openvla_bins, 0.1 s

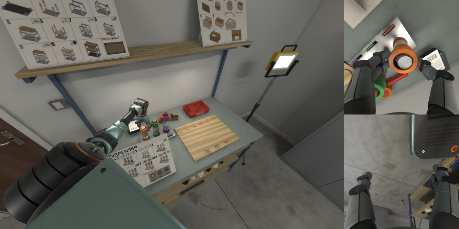R 240 924 563, 11 66 74, -79 -39 47, 126, tips 0 -75 146, 12 74 147, -12 74 147. L -215 104 885, -9 71 70, -97 -22 10, 50, tips 0 38 145, 12 -29 146, -12 -29 146. Base. Head 35 43. Camera 1699, 0 -73 -69

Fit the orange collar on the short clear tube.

128 128 128 128 128 128 255 128 128 128 128 128 128 128 128 128 126 128 128 128 128 128 70 128 128 128 128 128 128 128 128 128 128 128 128 128 128
